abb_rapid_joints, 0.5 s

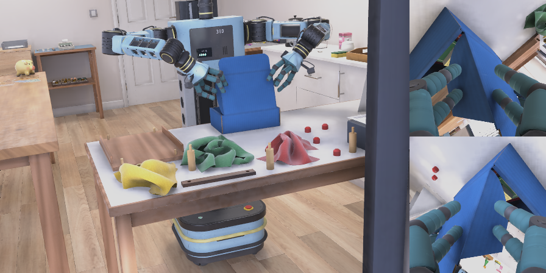R joints 99 52 -103 92 -45 58 -18, 519 -109 159, 1 71 -71, -71 -49 -50, 40, tips 19 -28 131, 19 28 131, -19 28 131, -19 -28 131. L joints 89 51 -88 89 -53 65 -17, 523 112 159, -1 -71 -71, 70 -51 50, 40, tips 19 28 131, 19 -28 131, -19 -28 131, -19 28 131. Torso joints 589. Base. Camera 2155 -608 491, -93 25 -28, 28 96 -7
T_ROB_R: MoveAbsJ [99.3,51.9,-102.5,92.0,-45.3,58.4,-18.1], vmax, fine, tool0;
T_ROB_R: g_MoveTo 40.2;
T_ROB_R: Set_thumb [18.7,-28.3,131.0];
T_ROB_R: Set_index [18.6,28.1,131.0];
T_ROB_R: Set_middle [-18.6,28.2,131.2];
T_ROB_R: Set_ring [-18.6,-28.5,131.0];
T_ROB_L: MoveAbsJ [88.6,51.1,-88.3,88.9,-52.6,65.2,-16.8], vmax, fine, tool0;
T_ROB_L: g_MoveTo 39.8;
T_ROB_L: Set_thumb [18.7,28.0,131.1];
T_ROB_L: Set_index [18.6,-27.9,131.3];
T_ROB_L: Set_middle [-18.6,-28.2,130.7];
T_ROB_L: Set_ring [-18.6,27.9,131.3];
Set_torso [589.4];
Set_base [0.0,0.0,0.0];

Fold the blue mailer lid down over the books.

T_ROB_R: MoveAbsJ [92.4,57.3,-102.5,101.5,-51.2,51.6,-35.0], vmax, fine, tool0;
T_ROB_R: g_MoveTo 39.9;
T_ROB_R: Set_index [18.6,28.2,130.9];
T_ROB_R: Set_middle [-18.6,28.0,131.3];
T_ROB_R: Set_ring [-18.6,-27.2,130.8];
T_ROB_L: MoveAbsJ [81.0,57.0,-88.2,98.9,-57.0,58.4,-34.5], vmax, fine, tool0;
T_ROB_L: g_MoveTo 39.9;
T_ROB_L: Set_thumb [18.7,27.9,131.0];
T_ROB_L: Set_index [18.6,-28.0,131.2];
T_ROB_L: Set_middle [-18.6,-28.2,131.7];
T_ROB_L: Set_ring [-18.6,27.7,131.2];
